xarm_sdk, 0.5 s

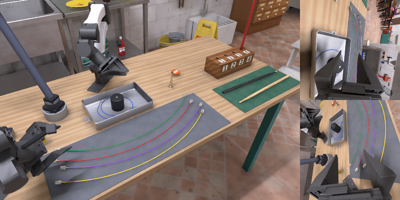R 234 -210 158, 16 78 -60, 77 -48 -42, 75. L 247 220 146, 80 -9 -60, 49 -49 73, 49. Camera 651 -559 695, -27 73 -63, 94 35 0
right.set_servo_cartesian([234.3, -209.7, 158.0, -145.1, -43.0, 32.7])
right.set_gripper_position(850)
left.set_servo_cartesian([246.8, 220.3, 146.1, 129.4, -20.2, 67.8])
left.set_gripper_position(555)

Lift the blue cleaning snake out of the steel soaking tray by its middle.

left.set_servo_cartesian([256.0, 214.1, 118.1, 138.8, 7.3, 98.7])
left.set_gripper_position(341)
